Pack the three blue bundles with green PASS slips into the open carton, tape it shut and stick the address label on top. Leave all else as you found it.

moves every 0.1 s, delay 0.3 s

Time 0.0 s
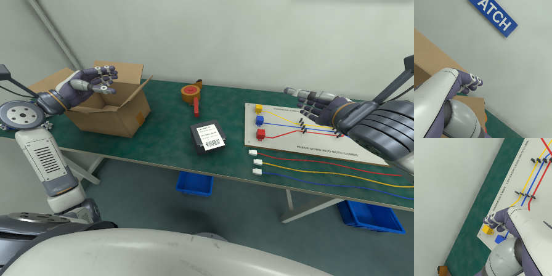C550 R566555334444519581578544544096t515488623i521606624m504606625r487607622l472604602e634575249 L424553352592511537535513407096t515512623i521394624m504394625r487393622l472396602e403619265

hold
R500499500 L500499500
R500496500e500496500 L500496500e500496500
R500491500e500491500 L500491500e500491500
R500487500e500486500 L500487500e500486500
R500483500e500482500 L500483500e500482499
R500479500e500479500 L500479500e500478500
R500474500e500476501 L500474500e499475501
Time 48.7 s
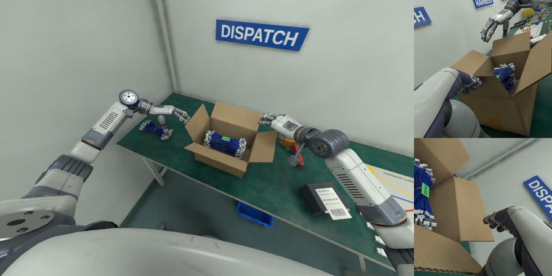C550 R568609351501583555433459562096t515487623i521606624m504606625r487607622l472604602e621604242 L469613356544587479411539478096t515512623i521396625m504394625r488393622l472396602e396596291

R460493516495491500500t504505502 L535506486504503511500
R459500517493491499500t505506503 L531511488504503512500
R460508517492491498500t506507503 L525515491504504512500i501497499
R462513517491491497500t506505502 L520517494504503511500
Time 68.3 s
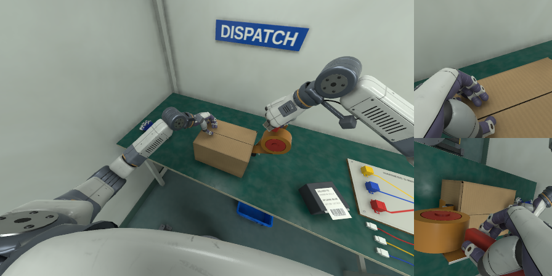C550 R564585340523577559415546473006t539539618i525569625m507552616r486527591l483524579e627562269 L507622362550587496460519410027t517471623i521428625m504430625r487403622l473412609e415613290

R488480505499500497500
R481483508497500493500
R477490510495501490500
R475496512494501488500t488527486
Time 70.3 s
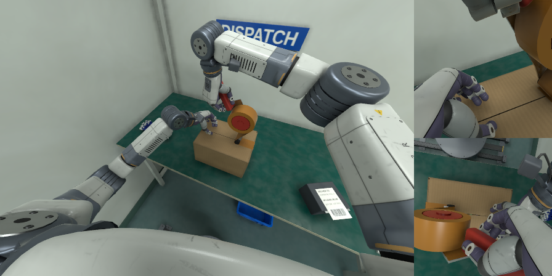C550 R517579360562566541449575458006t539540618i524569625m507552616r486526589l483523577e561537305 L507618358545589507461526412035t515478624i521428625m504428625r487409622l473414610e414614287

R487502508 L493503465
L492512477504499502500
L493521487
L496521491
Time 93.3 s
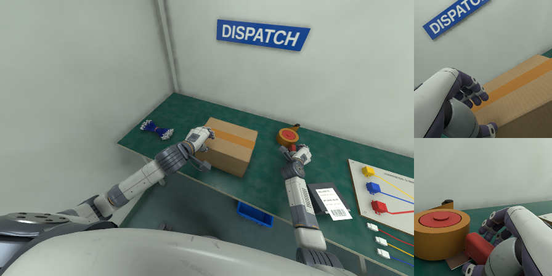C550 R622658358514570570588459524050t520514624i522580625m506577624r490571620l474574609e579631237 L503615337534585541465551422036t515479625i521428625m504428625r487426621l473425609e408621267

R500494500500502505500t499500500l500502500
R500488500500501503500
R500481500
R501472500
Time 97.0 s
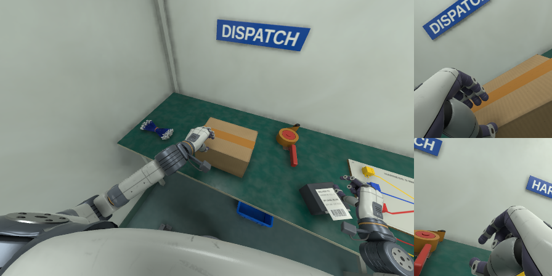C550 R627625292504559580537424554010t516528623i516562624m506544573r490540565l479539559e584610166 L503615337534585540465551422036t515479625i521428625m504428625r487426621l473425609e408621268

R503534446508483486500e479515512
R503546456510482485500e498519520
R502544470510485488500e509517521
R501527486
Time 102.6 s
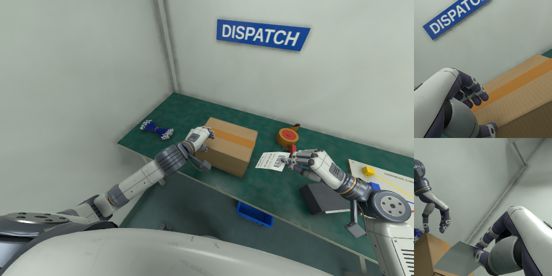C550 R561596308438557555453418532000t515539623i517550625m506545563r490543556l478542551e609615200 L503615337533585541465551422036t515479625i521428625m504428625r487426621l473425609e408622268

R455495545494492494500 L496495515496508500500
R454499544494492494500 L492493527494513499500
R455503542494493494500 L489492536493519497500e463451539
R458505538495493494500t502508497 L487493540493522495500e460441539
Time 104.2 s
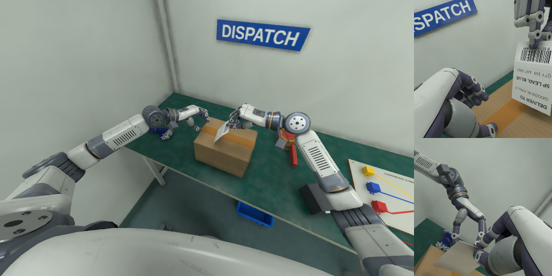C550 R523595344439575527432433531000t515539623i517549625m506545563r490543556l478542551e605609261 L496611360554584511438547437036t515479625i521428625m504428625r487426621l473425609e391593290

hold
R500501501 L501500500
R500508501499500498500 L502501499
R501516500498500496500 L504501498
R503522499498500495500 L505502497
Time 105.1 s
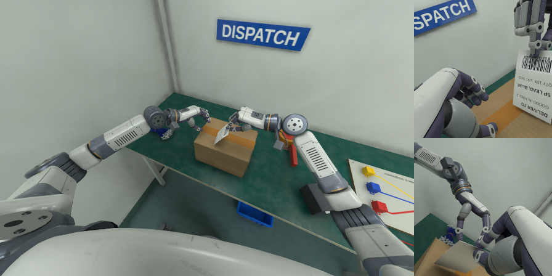C550 R524601344443578526429437532000t515538623i517549625m506545563r490543556l478542551e605609260 L497611360554584510438547437036t515479625i521428625m504428625r487426621l473425609e392594290

R510519496 L505502497
R509516496 L505503497
R508514497 L505502497
R506511497 L505502498
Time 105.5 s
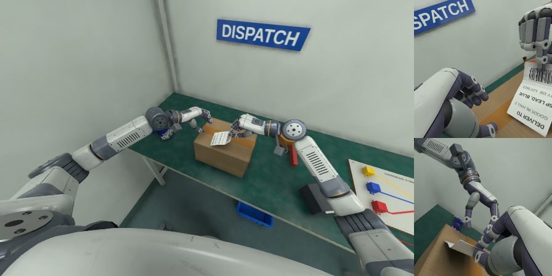C550 R527609342447581524426442533000t515538623i517549625m506545563r490543556l478542551e607610256 L499612359554584511438547437036t515479625i521428625m504428625r487426621l473425609e393595290

R504508498 L505502498
R502505499
hold
hold
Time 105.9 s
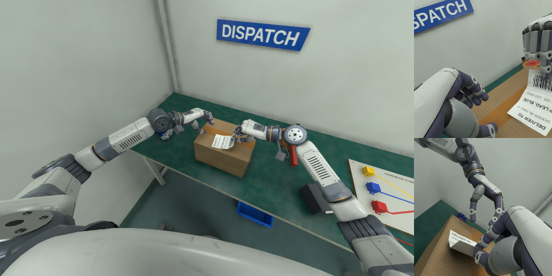C550 R530615341447582524426442534000t515538623i517549625m506545563r490543556l478542551e608611253 L501613358554584510438547437036t515479625i521428625m504428625r487426621l473425609e395596290

hold
hold
hold
R500499499 L500499500
hold
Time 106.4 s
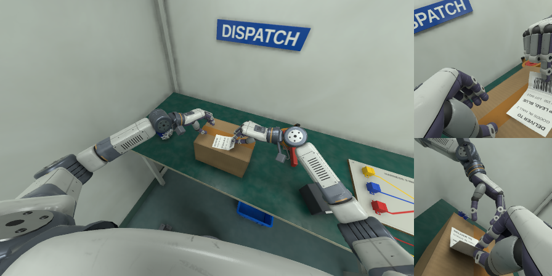C550 R531615341447582524426442534000t515538623i517549625m506545563r490543556l478542551e608611253 L502613358554584511438547437036t515479625i521428625m504428625r487426621l473425609e395596290

hold
hold
Rt501507498i501493497 L519504490
Rt500502499i500498499 L535509481
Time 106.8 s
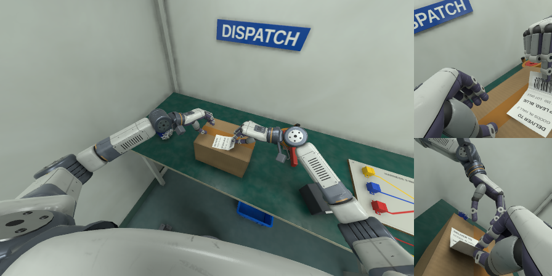C550 R530615341447582524426442534000t515538623i517549625m506545563r490543556l478542551e608611253 L502613358554584511438547437036t515479625i521428625m504428625r487426621l473425609e395596290

Rt500499500i500501500 L540512478
Rt500497500i500503500 L529513484
Rt500495500i499505500 L517513491
Rt500489500i498514500m500499505r500498504l501498502 L508513495
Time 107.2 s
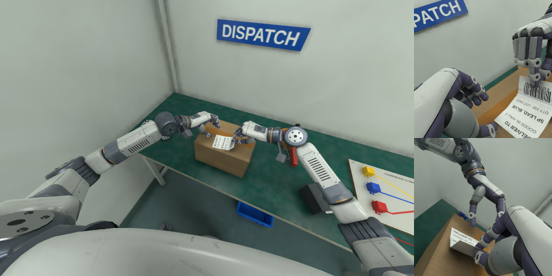C550 R530615341447582524426442534000t515538623i517550625m506545563r490543556l478542551e608611253 L512616353554584510438547437036t515479625i521428625m504428625r487426621l473425609e401602291

Rt500487501i498513501m500499504r500499503l501498505 L503509498
R500500500500500499500t501488501m500499507r500498507l500499504
R500500501498500496500t501492501m500500504r500499504l500499503
R501500501496500492500m500501504r500500504l500500502 Lt499505500
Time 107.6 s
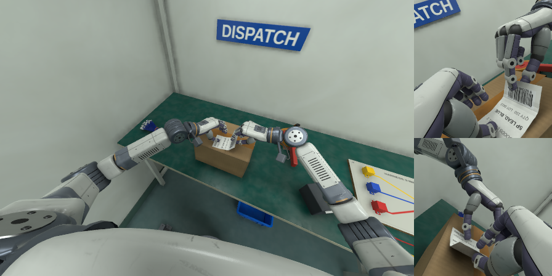C550 R531615341447582524425442533010t514528624i516561625m506544566r490542558l479540553e608611253 L516619350554584511439548437034t515476624i521428625m504428625r487426621l473425609e405606290

R501499501494500487500t501499500m500500502r500500502
R501499500493500485500t500501500m500500502r500500502l500500502 Lt499507501
R503498499494500486500t500502500m500500502r500500502
R507498497495500490500t500501500m500500502r500500502l500500502 Lt499508501
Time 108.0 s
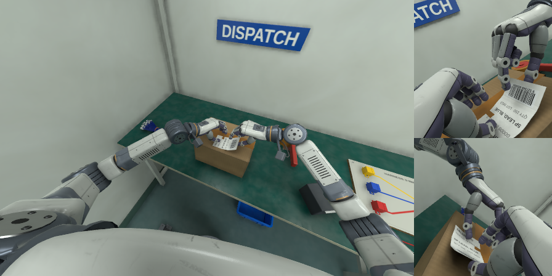C550 R531615341455587520420451536019t515521624i515565626m506544571r490541563l478539557e609608256 L517620350554584511438547437032t515475623i521428625m504428625r487426621l473425609e405606290

R512497495497500494500m500500502r500499501 Lt498509501
R515497494498500497500t500503500r500499501l501500501 Lt498510501
R520494492t500505500 Lt498510502
R524491489501500502500 Lt499510502
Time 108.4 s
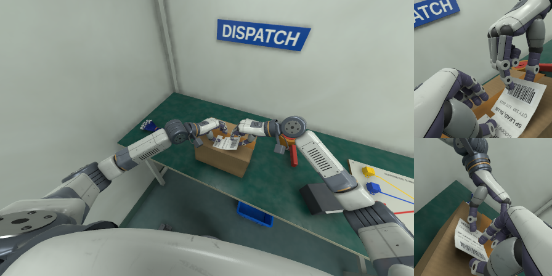C550 R533615339469594514414466538016t515523624i515565626m506544573r490541566l478539559e612603261 L517620350554584511439548437033t516476623i521428625m504428625r487426621l473425609e405606290

R532487485503500506500 Lt499511502
R535486484504500508500
R526489489503500506500 Lt498512501
Lt498512501
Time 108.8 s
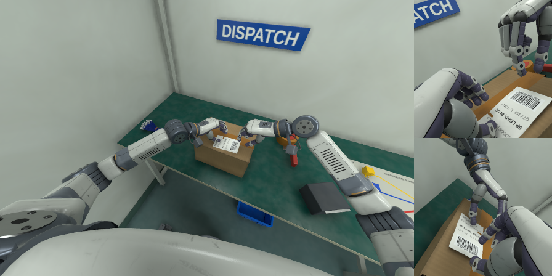C550 R542612335467593515415463538011t516528624i515565626m507544574r490540566l479539559e618601254 L517619350554584511439548437033t516476624i521428625m504428625r487426621l473425609e405606290

Lt499513501
R499501502
Lt499514501
R506499497500500502500t500488500i500512500 L508505497
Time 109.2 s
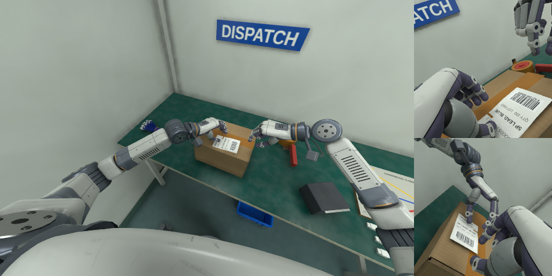C550 R549609333462591518417458537011t516528624i515565626m507544574r490540566l479539559e621600248 L517619350554584511439548437034t515476624i521428625m504428625r487426621l473425609e405606290

R514495492501500503500t500480500i500521500 L524505493499500501500t498514500
R523493488502500504500 L536506488t500514500
R528492486502500505500 L541506486
R529493486502500505500 L536507487t503510501
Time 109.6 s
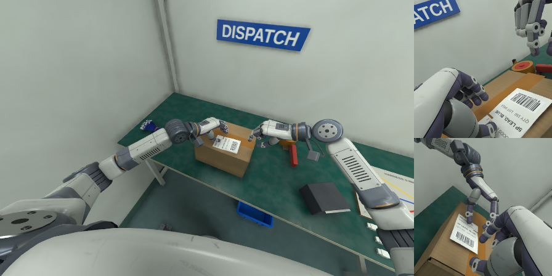C550 R551608331460590518418456537026t515518625i515575626m506544574r490540566l479539559e623600246 L520619350554584511439548437037t512480624i521428625m504428625r487426621l473425609e409608291

R527493486502500505500e511492476 L531508488t505509501
R526493486502499505500e510491476 L524508491t506507501
R526493486501499505500 L517507493t506506501
R526493486501500505500 L509507490t505505501
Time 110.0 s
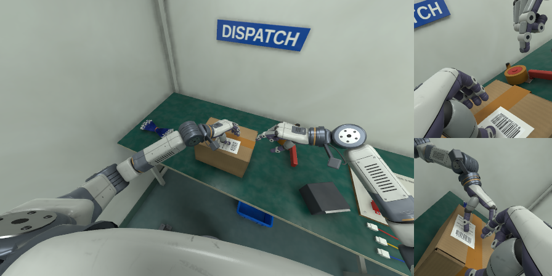C550 R561604326455587521421450535041t515508624i515585626m506544574r490540566l479539559e627598236 L533618345553584511438547437040t512483624i521428625m504428625r487426621l473425609e420613292

R527493487502500505500 L501507482
R521494489 L494506480t503505501
R511497494501500502500 L490505485
L485504496
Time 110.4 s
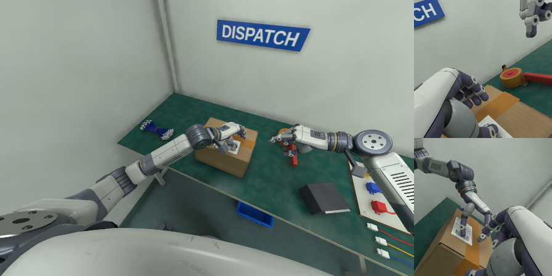C550 R570602320449583523424444534041t515508624i515585626m506544574r490540566l479539559e630595227 L537619341553584510438547437037t516480624i521428625m504428625r487426621l473425609e424616290

L479504504t499508501
R500500501 L472504510
L468504513t495507501
L466504514t493507501
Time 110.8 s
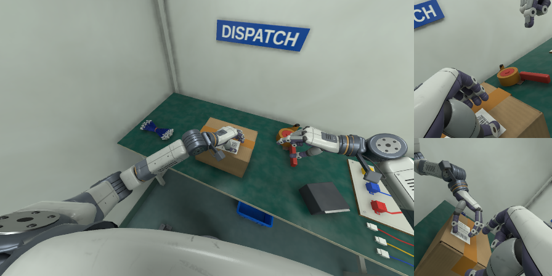C550 R573601319448582524425442533041t515508624i515585626m506544574r490540566l479539559e630595225 L532620338554584510438547437036t521479624i521428625m504428625r487426621l473425609e418616287

L467503514t492507501
L472504513t491508500
L480504512t491508500
L491504516t491508500
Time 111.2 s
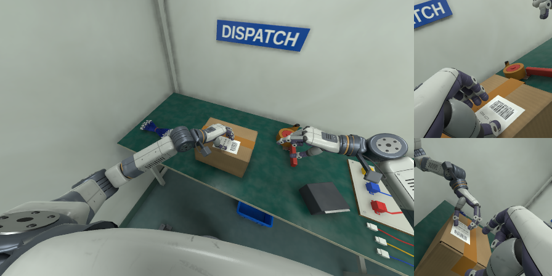C550 R573601319448582524425442534041t515508624i515585626m506544574r490540566l479539559e630595225 L520620342554584510439547437036t520478625i521428625m504428625r487426621l473425609e407611287

L502504526
L509505533t491507500
L511506531
L513506521
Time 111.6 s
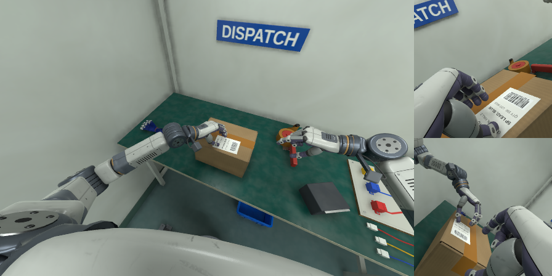C550 R573601319448582524425442533041t515508624i515585626m506544574r490540566l479539559e630595225 L516619348554584510438547437038t516480625i521428625m504428625r487426621l473425609e405607289

L516506508t494505500
L523506497t495504500
L530507491t498504500
L536507487t502504500
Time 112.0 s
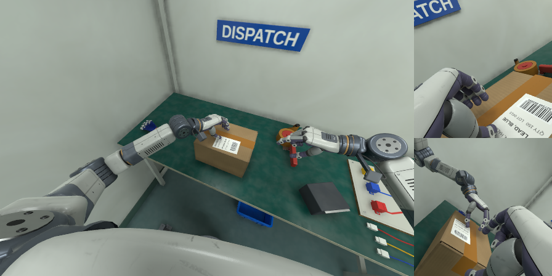C550 R573601319448582524425443534041t515508624i515585626m506544574r490540566l479539559e630595225 L521619356553584510438547437038t511481624i521428625m504428625r487426621l473425609e411606295

L536507486t505504501
L532506487t506505501
L524505490t507506502
L515501493t507506501
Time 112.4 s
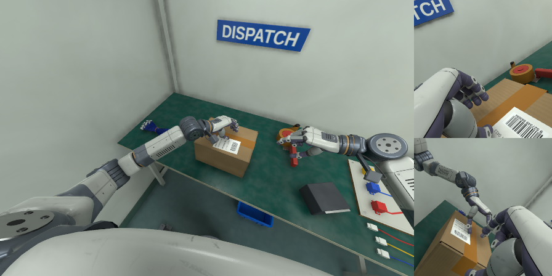C550 R573601319448582524425443534041t515508624i515585626m506544574r490540566l479539559e630595225 L533619352553584510438547437036t508478623i521428625m504428625r487426621l473425609e421611295

L507495497t506506501
L503492499
L500492500t501501501
Lt499497500
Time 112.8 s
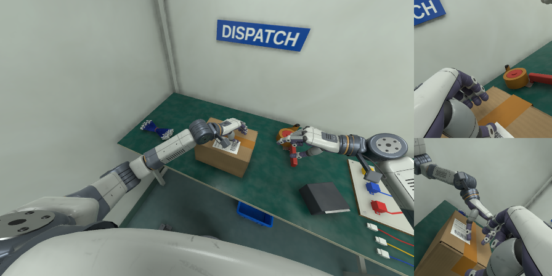C550 R573601319448582524425443534041t515508624i515585626m506544574r490540566l479539559e630595225 L539619349553584510438546437039t516482625i521428625m504428625r487426621l473425609e427613295

L500499500t498496500
Lt498496499
hold
hold
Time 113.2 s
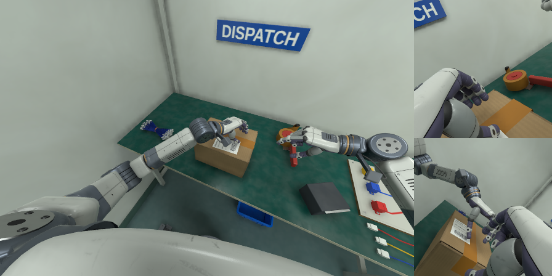C550 R573601319448582524425442534041t515508624i515585626m506544574r490540566l479539559e630595225 L539617349553584510438547437038t516481625i521428625m504428625r487426621l473425609e427613295

R500501500
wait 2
L487487504t500512500i500488500m500488500r500489500l500488500
L474475509t500518500i500481500m500482500r500484501l500483499
L464469513t500516500m500484500r500485500
R499500500 L462474514r500492500
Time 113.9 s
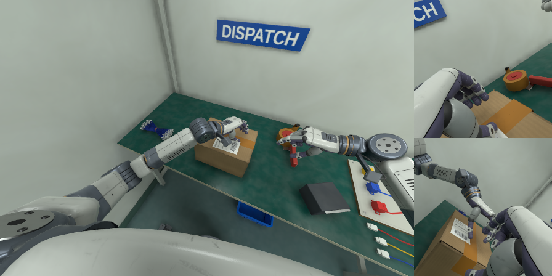C550 R573601319448582524425442534041t515508624i515585626m506544574r490540566l479539559e630595225 L539617349553584510438547437037t515479624i521428625m504427625r487426621l473424609e426613295

L460481516
L459485518
L457489519e464477499
L455490520
